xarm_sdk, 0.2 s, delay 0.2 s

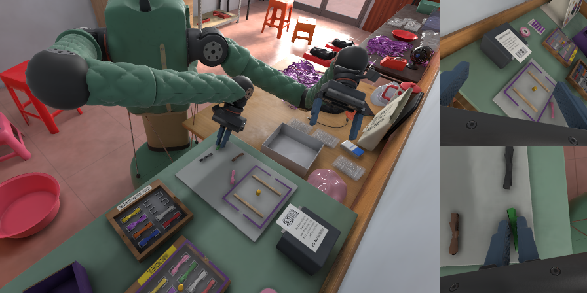R 447 245 25, 33 -31 -89, -68 -73 1, 11. L 616 519 234, 75 -40 -53, -32 -92 24, 110. Camera 1037 120 655, -67 14 -73, 15 99 6
right.set_servo_cartesian([446.7, 245.2, 24.9, 179.5, -26.9, -42.7])
right.set_gripper_position(84)
left.set_servo_cartesian([615.7, 519.5, 234.2, 155.4, -54.5, 1.2])
left.set_gripper_position(850)

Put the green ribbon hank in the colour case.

right.set_servo_cartesian([450.4, 242.4, 44.4, 179.5, -26.9, -42.7])
right.set_gripper_position(0)
left.set_servo_cartesian([615.6, 519.6, 234.2, 155.3, -54.5, 1.2])
